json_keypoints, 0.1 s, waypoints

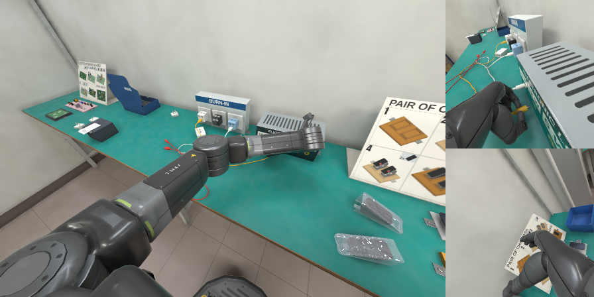R 538 -291 431, 86 45 -24, 41 -89 -19, 96, tips 15 -12 123, 21 106 124, 4 106 125, -13 107 122, -28 104 102. L 653 90 31, 42 0 -91, 1 -100 1, 1, tips 18 -35 106, 19 -56 108, 7 -45 62, -10 -43 56, -22 -42 51. Base. Head 28 37. Camera 130 39 506, 63 38 -68, 47 -88 -6
{"right": {"points": [435.1, -344.2, 460.0, 514.6, -238.8, 441.9, 562.3, -342.3, 420.3], "thumb": [14.9, -12.0, 123.1], "index": [21.1, 105.7, 124.2], "middle": [3.9, 106.3, 125.3], "ring": [-12.6, 106.7, 121.6], "little": [-28.2, 104.4, 102.2]}, "left": {"points": [602.2, 90.4, 139.9, 653.2, 79.8, 31.2, 653.0, 100.6, 31.1], "thumb": [18.3, -34.7, 106.3], "index": [18.5, -55.7, 108.2], "middle": [6.7, -45.3, 62.4], "ring": [-10.1, -43.0, 55.9], "little": [-21.8, -41.6, 50.8]}, "base": [0.0, 0.0, 0.000], "head": [0.495, 0.641]}

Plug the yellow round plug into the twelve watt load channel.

{"right": {"points": [435.2, -343.5, 460.0, 514.7, -238.0, 441.9, 562.5, -341.5, 420.4]}, "left": {"points": [610.9, 90.7, 139.7, 662.1, 80.4, 31.2, 661.9, 100.4, 31.1], "thumb": [18.6, -40.9, 103.9], "index": [19.6, -49.5, 104.8], "middle": [6.7, -44.5, 63.0], "ring": [-10.2, -43.7, 55.3], "little": [-21.4, -41.6, 50.7]}, "base": [0.0, 0.3, 0.000], "head": [0.479, 0.642]}
